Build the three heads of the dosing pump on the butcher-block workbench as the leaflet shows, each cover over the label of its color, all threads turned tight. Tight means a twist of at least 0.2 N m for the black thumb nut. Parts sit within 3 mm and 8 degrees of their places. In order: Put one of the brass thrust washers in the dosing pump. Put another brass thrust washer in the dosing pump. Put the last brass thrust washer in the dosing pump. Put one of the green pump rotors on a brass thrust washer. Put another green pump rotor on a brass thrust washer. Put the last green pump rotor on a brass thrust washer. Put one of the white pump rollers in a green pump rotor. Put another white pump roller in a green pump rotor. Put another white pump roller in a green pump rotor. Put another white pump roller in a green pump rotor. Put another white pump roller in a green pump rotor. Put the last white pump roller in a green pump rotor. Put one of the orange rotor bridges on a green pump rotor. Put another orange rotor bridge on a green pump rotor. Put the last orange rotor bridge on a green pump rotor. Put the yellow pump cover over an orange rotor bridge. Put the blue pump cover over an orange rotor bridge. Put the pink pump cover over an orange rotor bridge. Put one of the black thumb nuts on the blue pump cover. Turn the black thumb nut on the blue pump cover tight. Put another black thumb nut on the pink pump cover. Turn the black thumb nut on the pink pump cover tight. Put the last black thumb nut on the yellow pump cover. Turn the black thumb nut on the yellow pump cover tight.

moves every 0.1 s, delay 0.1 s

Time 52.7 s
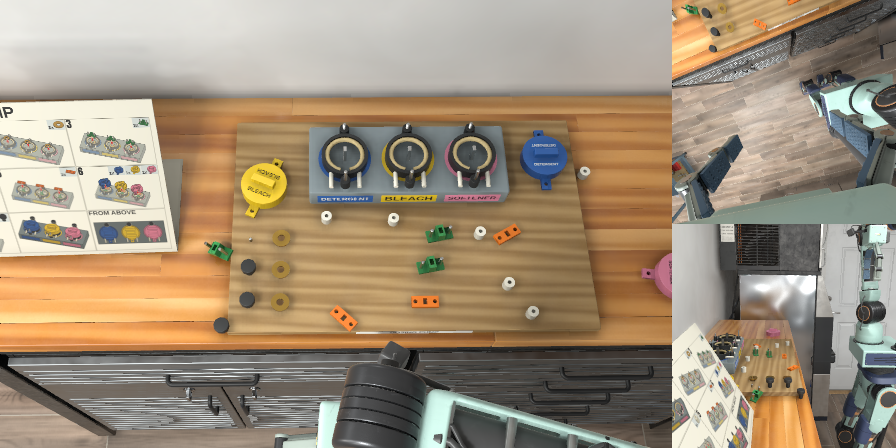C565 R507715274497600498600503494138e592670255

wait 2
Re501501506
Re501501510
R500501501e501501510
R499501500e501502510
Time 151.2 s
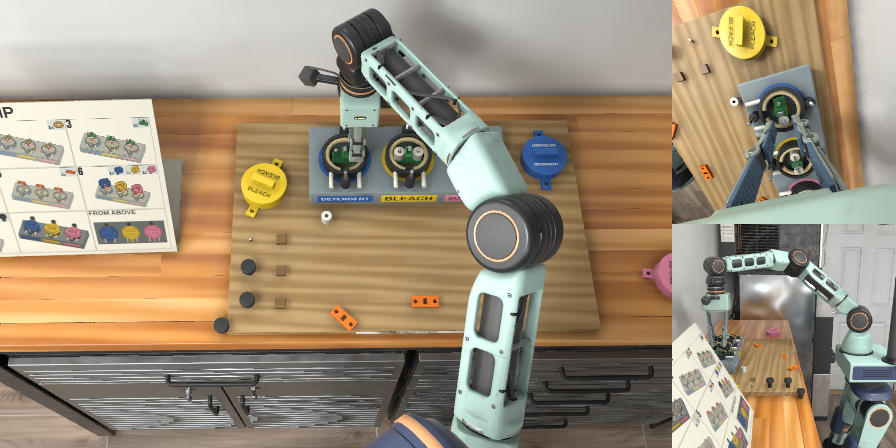C565 R513775416498600498500502600030e556703340

R495482492500488500500
R493488487500481500500
R490495481500474500500
R488501477500468500500
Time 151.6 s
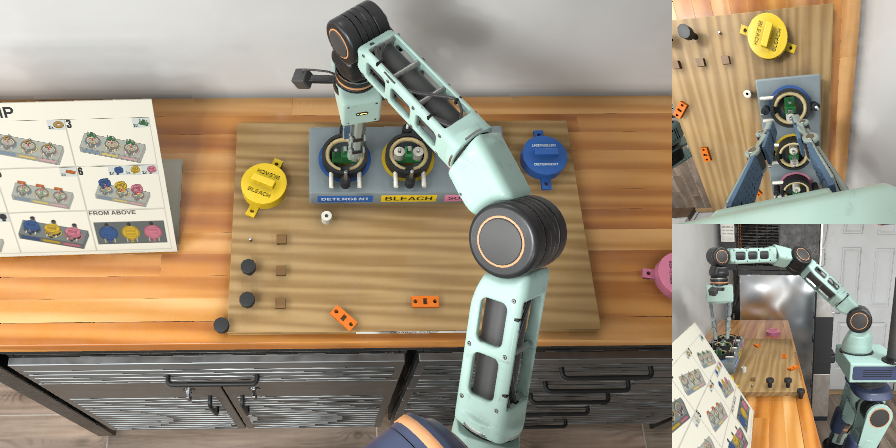C565 R510768411498600498477501597030e556701338

R487505476500465500500
R487509475500465500500e511497495
R487517475499465500500
R487524476499465500500
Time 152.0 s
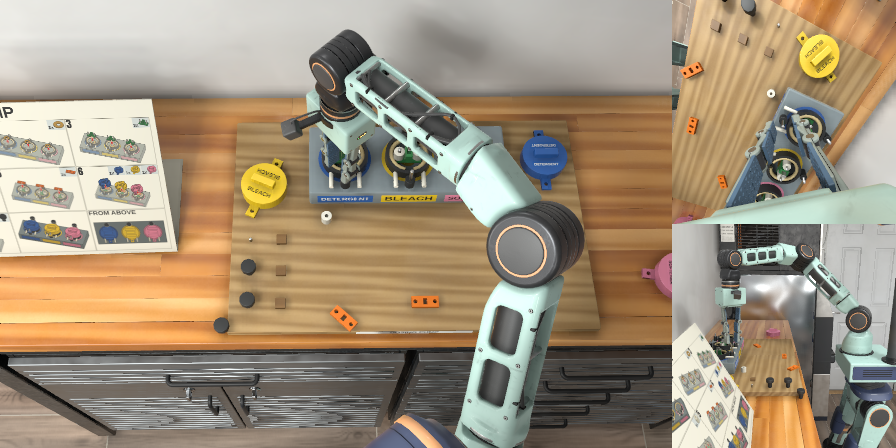C565 R504771400498600499431500573030e561697334

R488529478500469500500
R489530481500474500500
R493526488499483500500
R496521493499491501500
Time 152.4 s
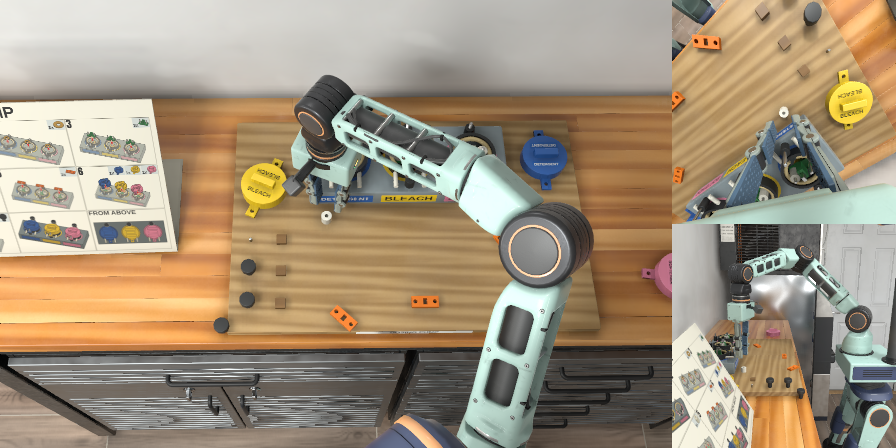C565 R499783391499600499407499537030e564699334

R499512497500496501500
hold
hold
hold
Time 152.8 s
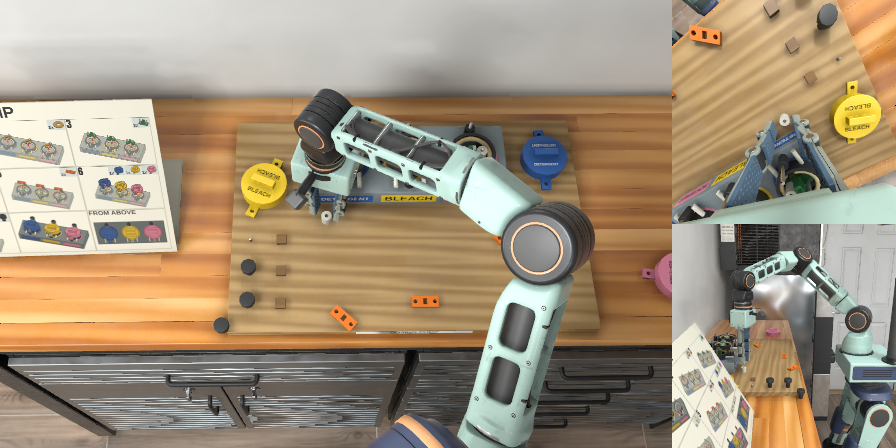C565 R499788390498600499405499531030e565700336

R500505500
R500509500
R500512500e502507506
R500513500
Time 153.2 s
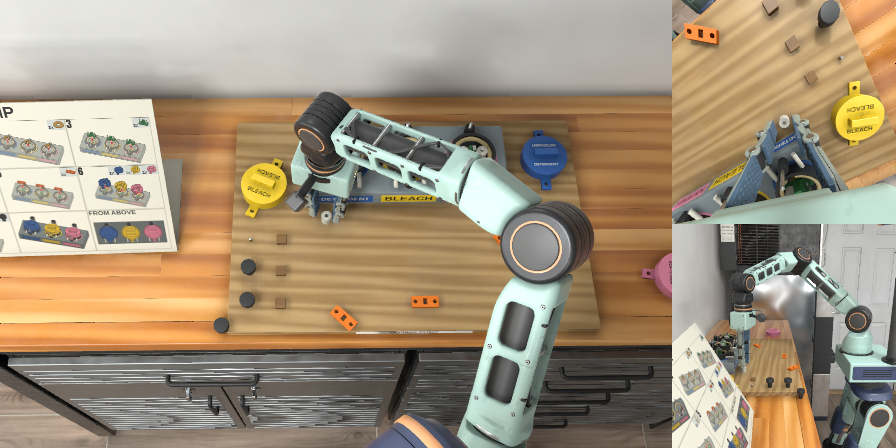C565 R499790390498600499405499532030e565701336

R500510500
R500506500
R500503500
hold
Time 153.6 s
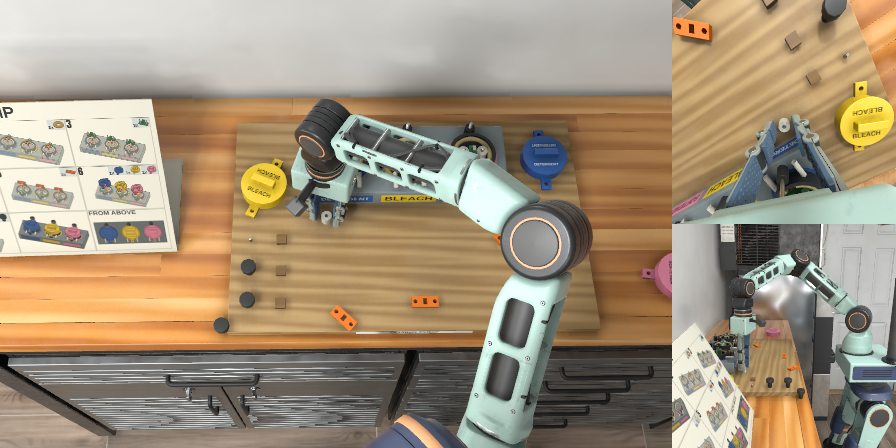C565 R499794390498600498405499532030e566703338

hold
R500500500500500500480
hold
hold
R500499500
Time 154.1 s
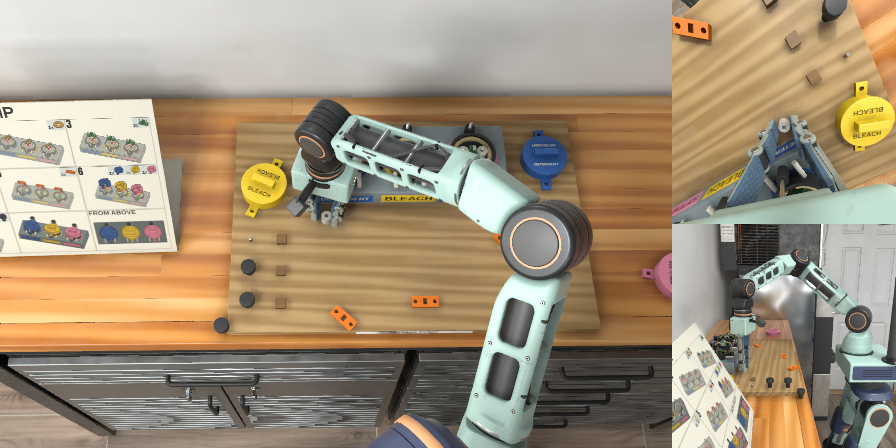C565 R499794390498600499405499532019e566703338

R500491500
R500481500500501500500
R501476501500503500500
R501475504500505500500
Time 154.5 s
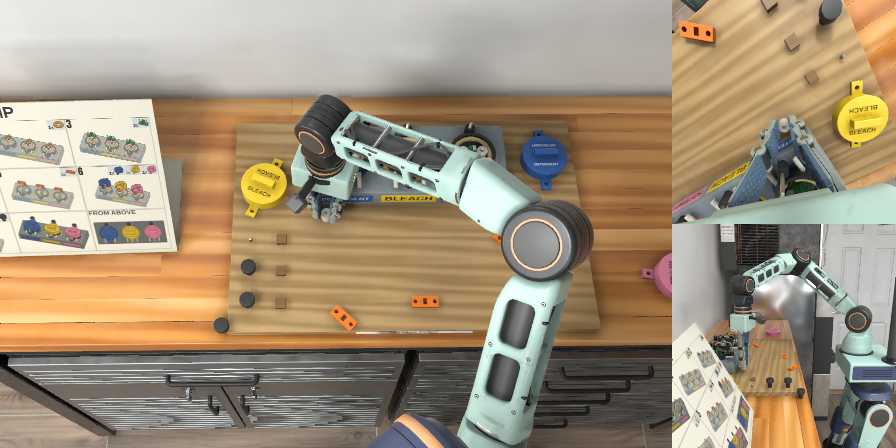C565 R499790390498600499405498532018e566702337

R501475509500510500500
R502476512499517500500
R503477518500526499500
R504478524500533499500
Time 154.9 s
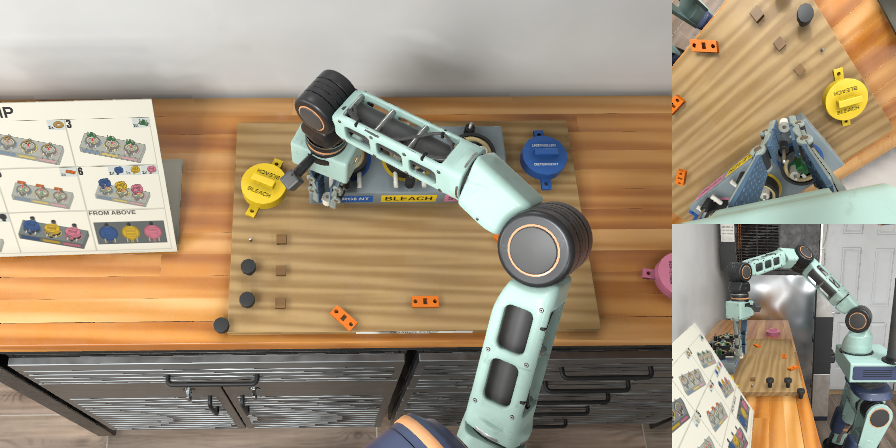C565 R500779394498600498412499547018e563699335

R503482525500535500500
R504488526501535500500e487506508
R504493525501535500500
R504496525500535500500
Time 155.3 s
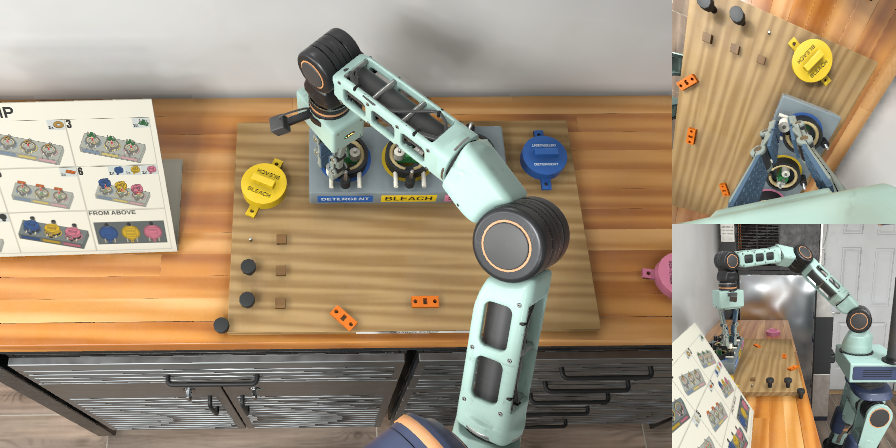C565 R501772404498600498447501585018e556699337

R503498523500532500500
R502500519501527500500
R501506512501518500500
R501511506501509500500
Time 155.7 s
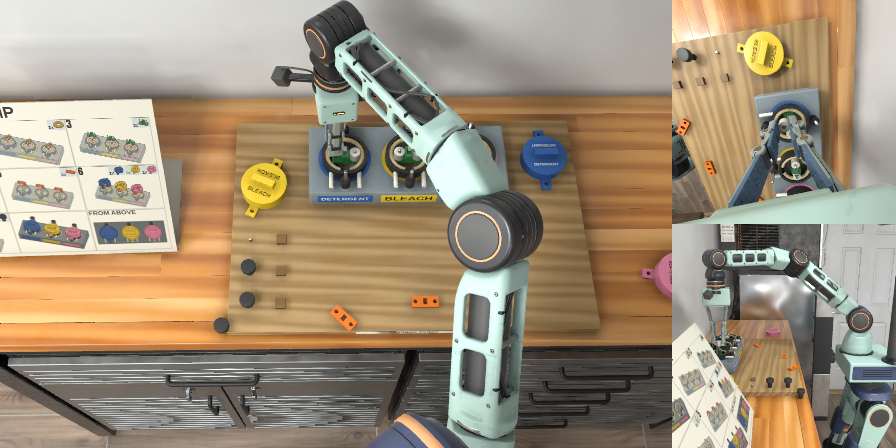C565 R503771414497600498492502600018e550704341

R501508502
hold
hold
hold
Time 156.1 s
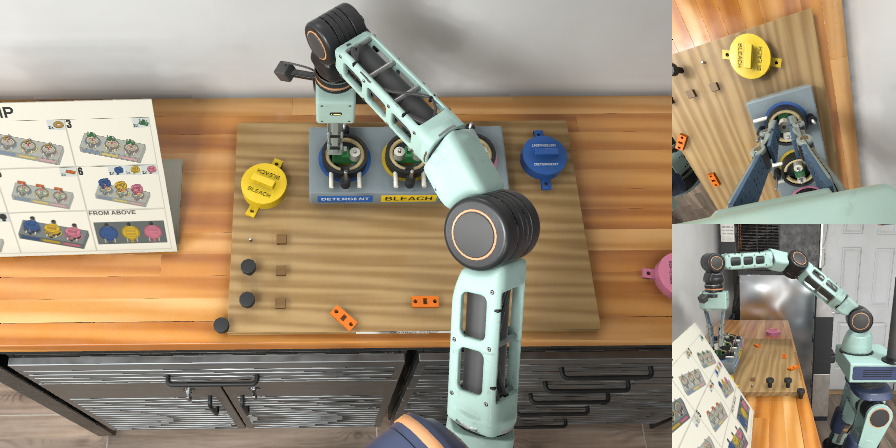C565 R503774416497600498500502600018e550704342

R500501500
R500502500
R500504500
R500505500
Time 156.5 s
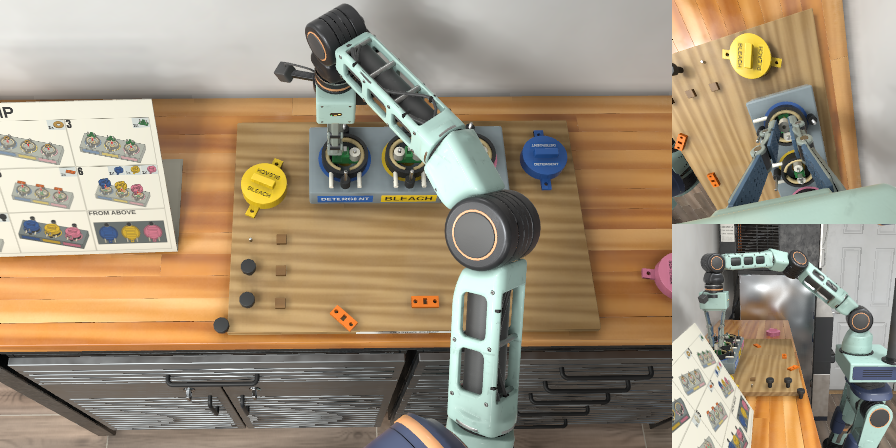C565 R503774416497600498500502600018e550704342

R500507499
R500509499
R500511500
R500511500
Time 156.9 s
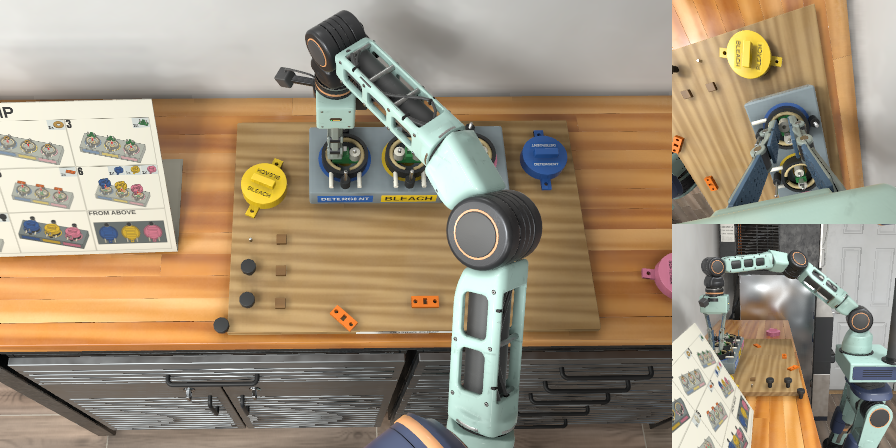C565 R503778416498600498500502600018e550705342

R499508500
R499505500
hold
hold
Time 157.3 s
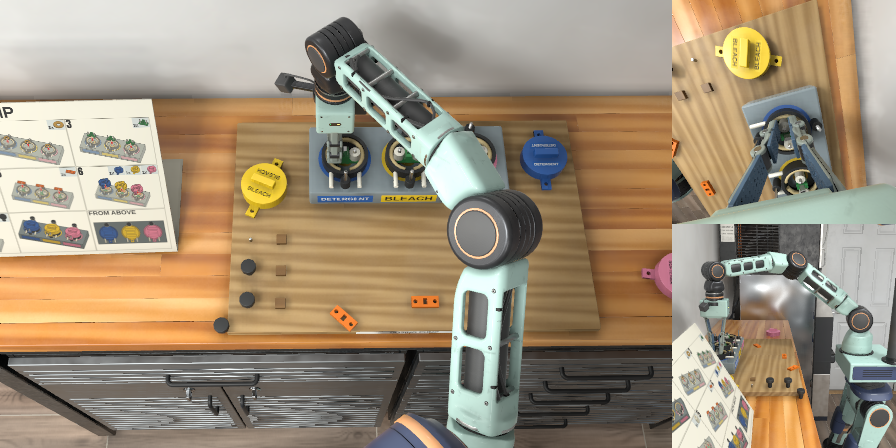C565 R503781416498600498500502600018e551705342

hold
R500500500500500500512
hold
hold
R500499500
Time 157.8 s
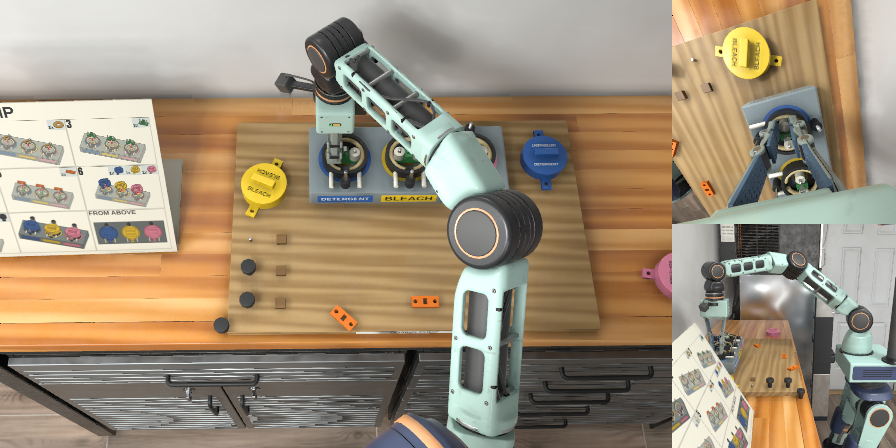C565 R503781416498600499500501600023e551705342

R500491500
R501482499
R502478496
R504479494
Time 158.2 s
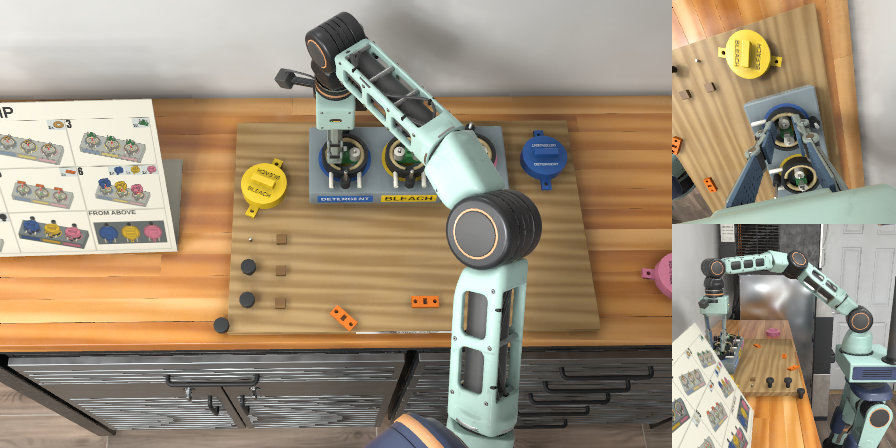C565 R503777416497600498500502600030e550704342

R508485488e510489490
R513492480e517485485
R519500470e523478475
R523505462e526473467
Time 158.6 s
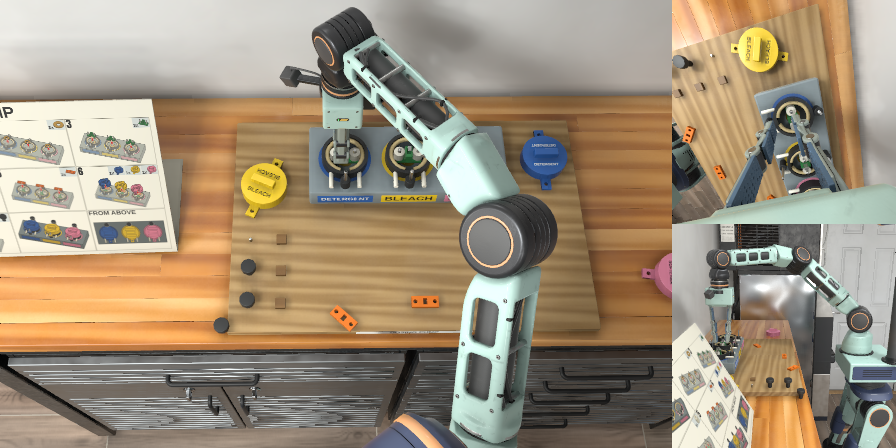C565 R507770410497600499500501600030e555699336

R525509458e524473463
R525511458e520475462
R525513458e515478462
R524514459e510480461
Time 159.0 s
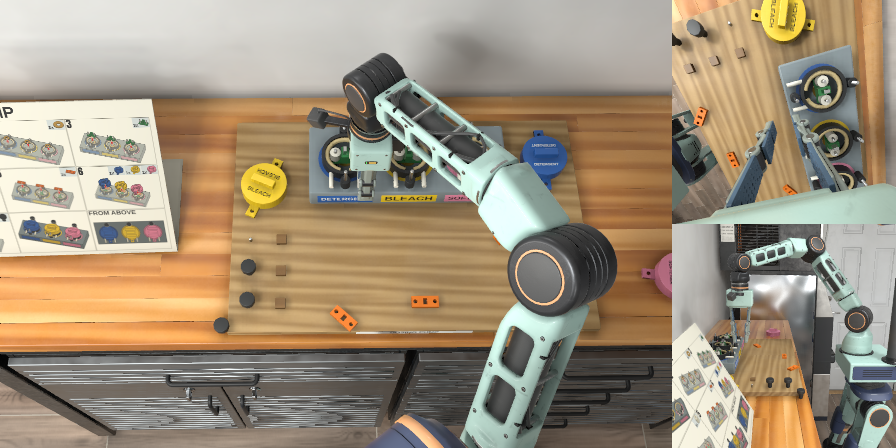C565 R517773393497600500500500600030e565687320

R524514459e506482461
R525513458e501482459
R524513459e496483459
R523513460e490485459
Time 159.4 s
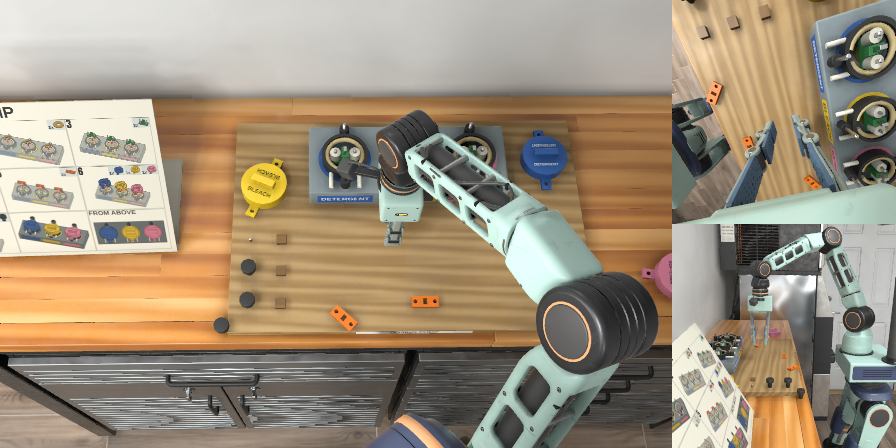C565 R527779375497600500500500600030e568678302

R520511465e486488465
R517509471e480490470
R515508475
R513507478e483495480
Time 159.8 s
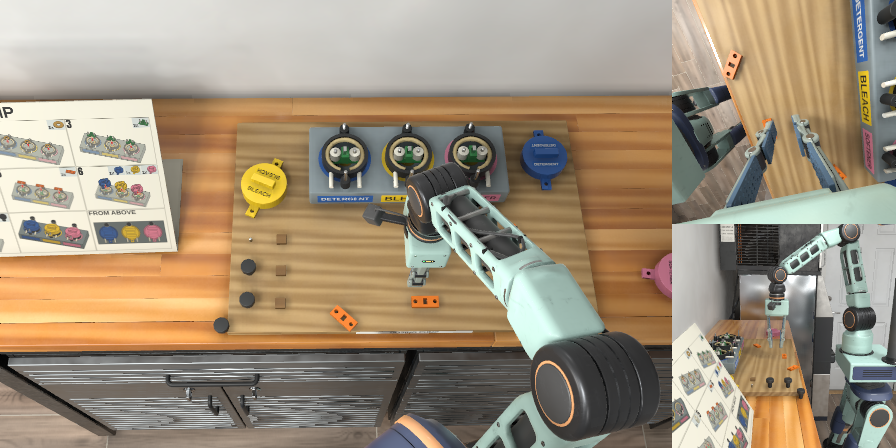C565 R536784360497600501500499600030e561672285

R512507481499501500500
R508505488499501500500
hold
hold
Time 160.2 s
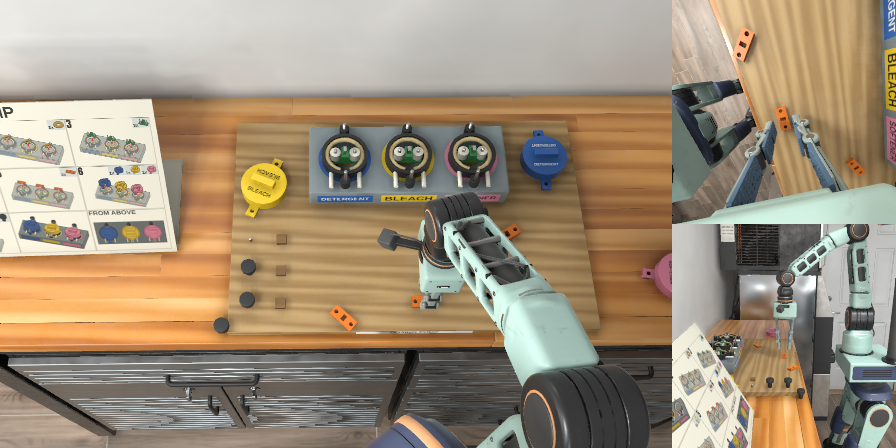C565 R541786352497600501501499600030e559671279

hold
R501508500e496500505
R501516500e495501511
R500518501e503502513
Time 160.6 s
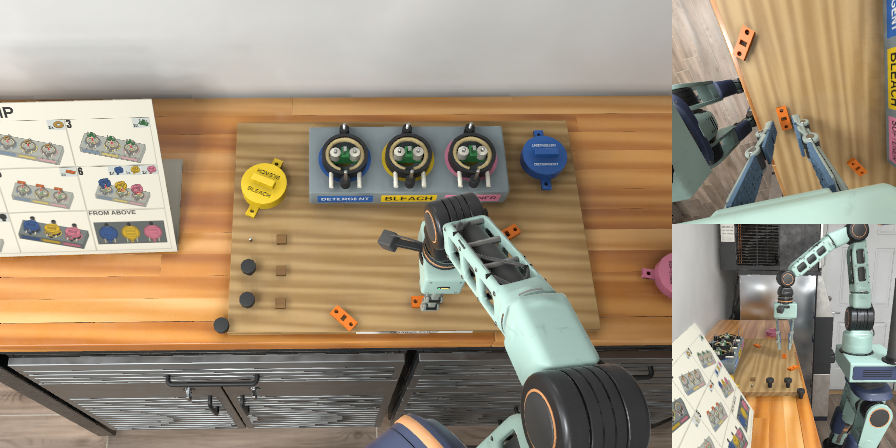C565 R541788352497600501501499600030e558671280

R500516501e510503513
R500512500
R499507500
hold
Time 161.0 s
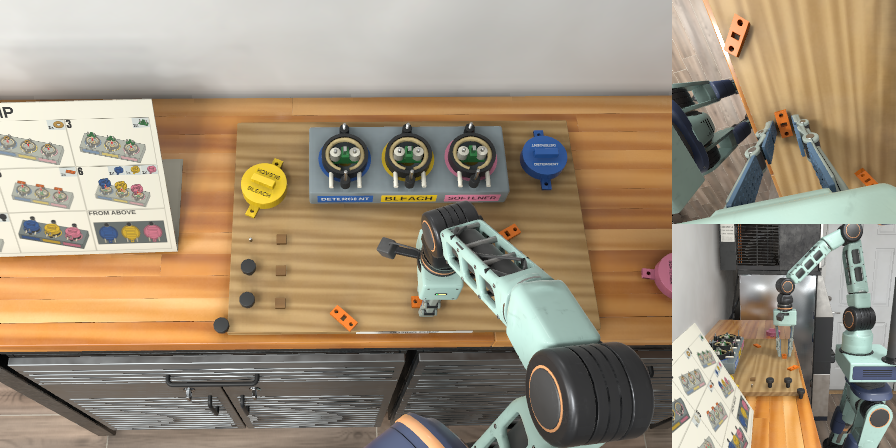C565 R541795352497600500501500600030e561672285

hold
R501500500
hold
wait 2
R500500500500500500480
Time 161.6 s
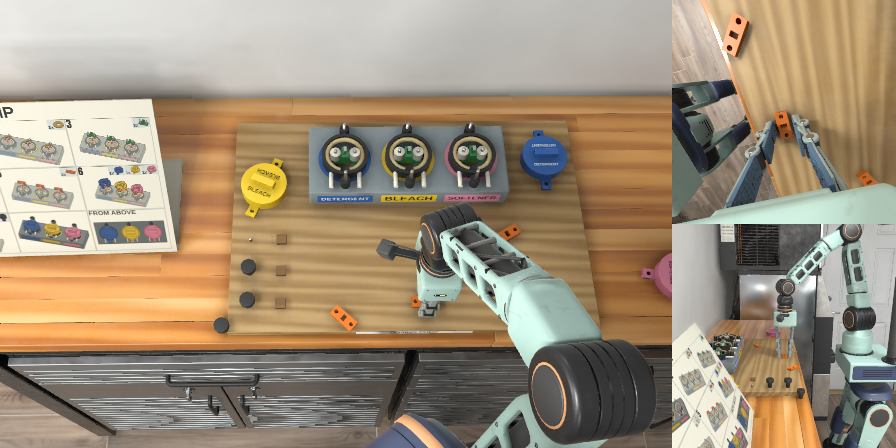C565 R541796352497600500501500600030e562672285

hold
hold
R500499501
R500494503
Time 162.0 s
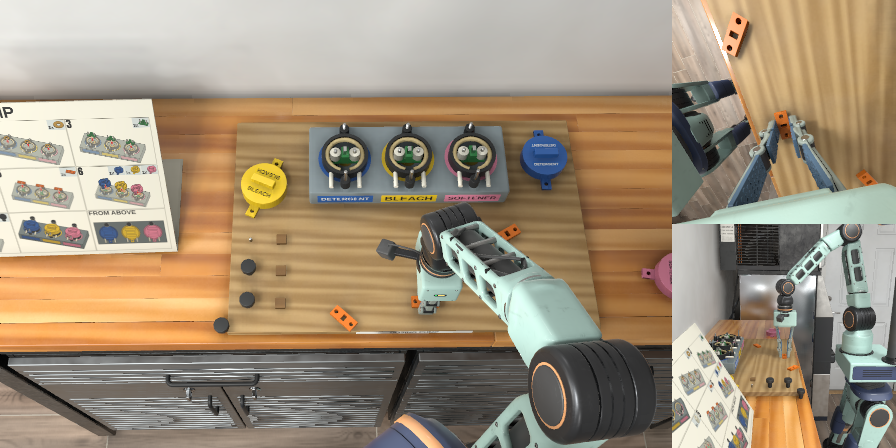C565 R541796352497600500501500600020e562672285

R500488506
R499483517
R498481529
R497480538
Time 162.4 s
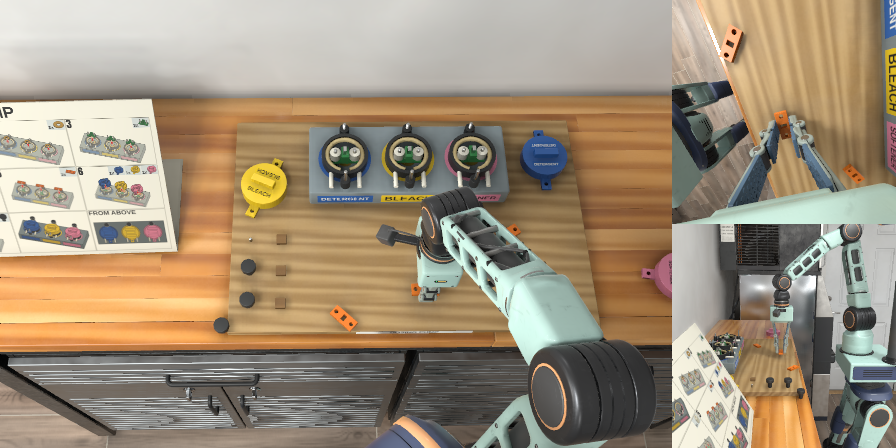C565 R540791356497600500501500600019e562672286

R497478543
R496477544
R497477543
R497478543
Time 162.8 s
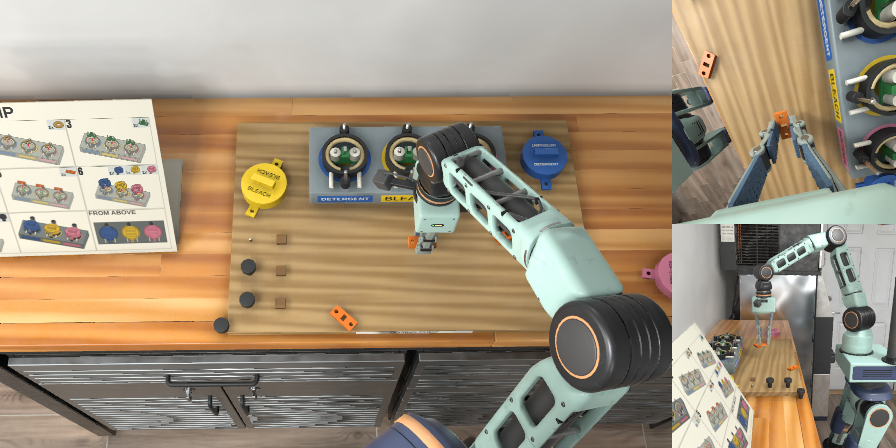C565 R539780376497600499501501600019e570677299

R497479544
R496482545
R496487546
R496492546
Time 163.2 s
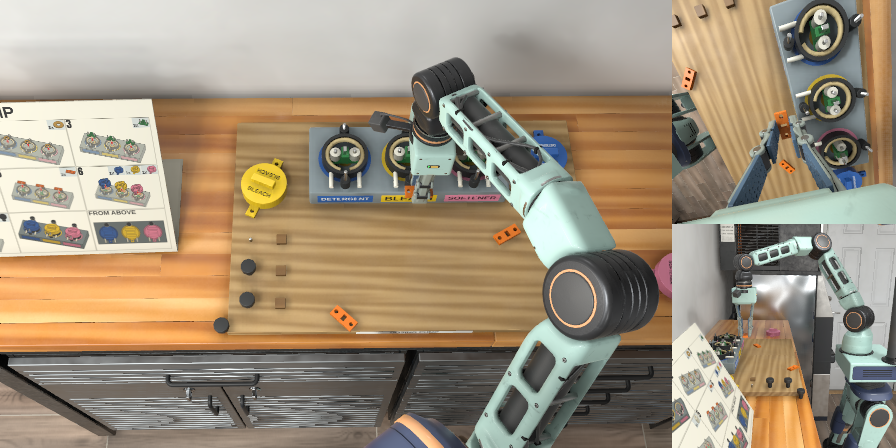C565 R538772395497600498501502600019e572685314

R496497544
R496501536
R497504528
R498509518
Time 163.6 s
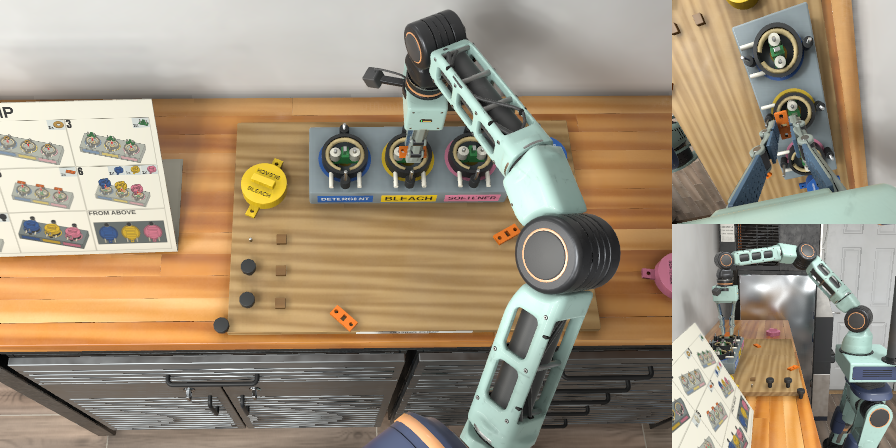C565 R537772412497600498501502600019e569696330

R499511509
R500507503
hold
R500500500
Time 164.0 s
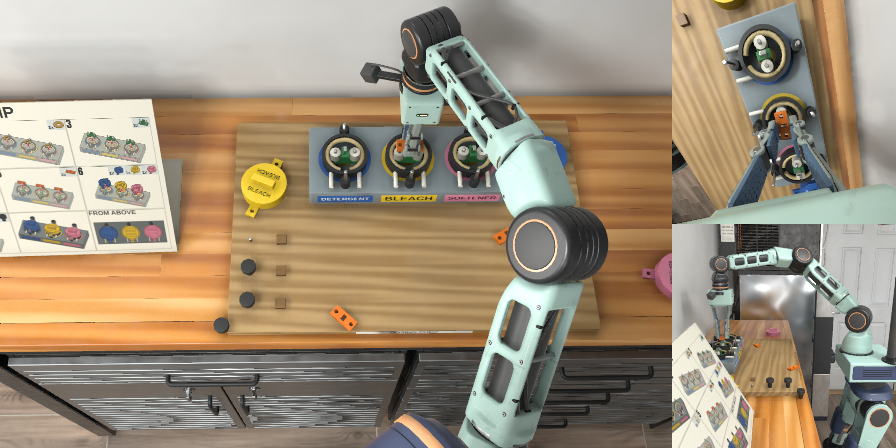C565 R536775416497600499501502600019e567700335

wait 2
R500501500
R501502500
R501504500
R500505500e504503501
